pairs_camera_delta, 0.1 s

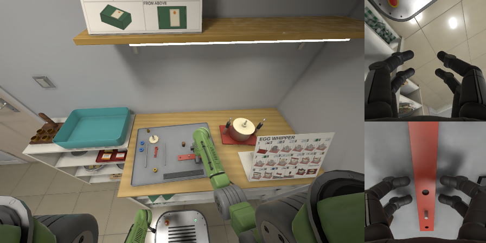R 104 233 861, 0 64 77, 11 77 -63, 46, tips 19 -31 131, 18 31 130, -18 30 130, -18 -31 131. L -261 683 830, -23 70 67, -45 53 -71, 40, tips 18 28 147, 18 -28 147, -18 -28 147, -18 28 147. Base. Camera 1680, 0 -64 -77

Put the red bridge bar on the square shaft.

R: position x=-10 y=+5 z=+5 rotation rx=-0.1 ry=-0.2 rz=+0.1 thumb thumb_x=+0 thumb_y=+0 thumb_z=+0 index index_x=+0 index_y=+0 index_z=+0 middle middle_x=+0 middle_y=+0 middle_z=+0 ring ring_x=+0 ring_y=+0 ring_z=+0 | L: position x=+0 y=+0 z=+0 rotation rx=+0.0 ry=-0.1 rz=+0.0 grip=-1 index index_x=+0 index_y=+0 index_z=+0 middle middle_x=+0 middle_y=+0 middle_z=+0 ring ring_x=+0 ring_y=+1 ring_z=+0 | base forward=+0 left=+0 turn_left=+0.0
